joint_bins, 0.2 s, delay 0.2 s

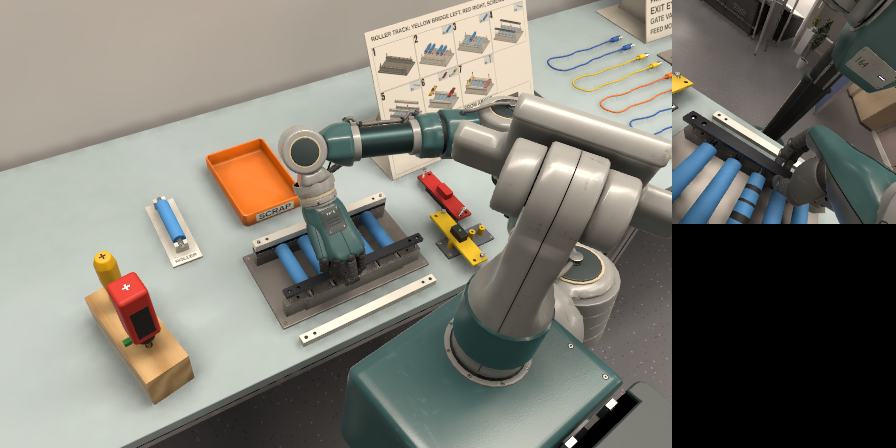R joints 80 42 -87 106 116 -103 -103, 378 -118 70, -1 -8 -100, -99 14 0, 11, tips 15 34 124, 23 59 125, 6 60 124, -10 42 56, -22 42 51. Torso joints 681. Base. Camera -61 294 865, 50 -43 -75, -61 -79 6

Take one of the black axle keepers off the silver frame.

128 128 128 128 128 128 128 0 128 128 128 128 128 128 128 128 128 128 128 128 128 128 128 128 128 128 128
